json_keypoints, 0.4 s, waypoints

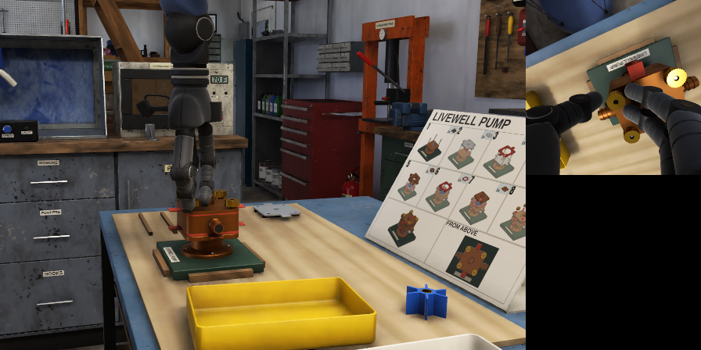R 515 -14 136, 1 0 -100, 59 81 0, 27, tips 0 -26 176, 15 24 178, -15 24 178. Base. Camera 152 -927 331, 47 87 -16, 88 -47 1
{"arm": {"points": [513.8, -13.9, 256.4, 500.7, -33.0, 136.3, 528.3, 5.0, 136.4], "thumb": [0.0, -25.6, 176.4], "index": [15.2, 23.9, 178.4], "middle": [-15.2, 23.9, 177.9]}, "base": [0.0, 0.0, 0.000]}

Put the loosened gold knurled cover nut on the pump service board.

{"arm": {"points": [513.6, -12.6, 256.2, 494.3, -25.3, 136.1, 533.9, 0.0, 136.3], "thumb": [0.0, -25.9, 176.4], "index": [15.2, 23.8, 178.4], "middle": [-15.2, 23.2, 177.9]}}
